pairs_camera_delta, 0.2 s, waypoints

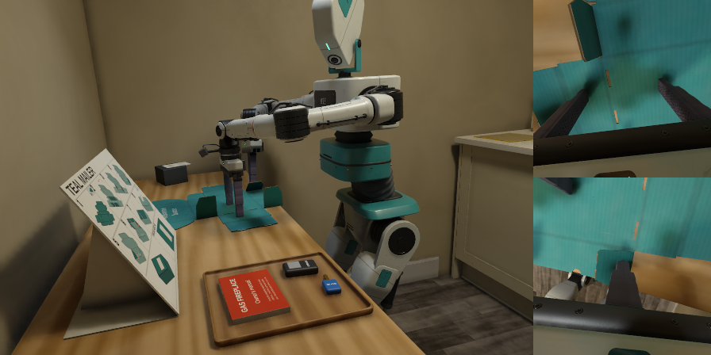R -54 21 1425, 4 100 4, -32 -2 95, 0. L -107 99 1214, 6 97 24, -32 -21 92, 128. Base. Camera 393, -6 -97 -24

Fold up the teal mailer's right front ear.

R: position x=-8 y=-27 z=+35 rotation rx=+4.9 ry=-0.6 rz=+1.1 | L: position x=+1 y=+17 z=+4 rotation rx=+0.2 ry=+0.0 rz=-0.3 grip=+1 | base forward=+0 left=+0 turn_left=+0.0
